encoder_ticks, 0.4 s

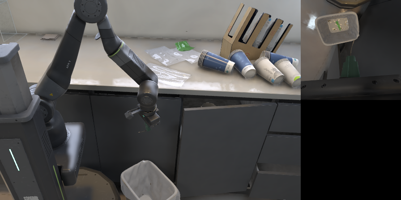R joints 84 40 100 22 38 -39, 99 -424 677, 24 -3 -97, 85 49 19, 0. Torso joints 276. Camera -759 -367 1422, 82 -6 -57, -7 -100 1
2998,2502,3188,2295,2486,1600,0,276

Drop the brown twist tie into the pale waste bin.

3035,2665,3155,2422,2381,1430,0,276
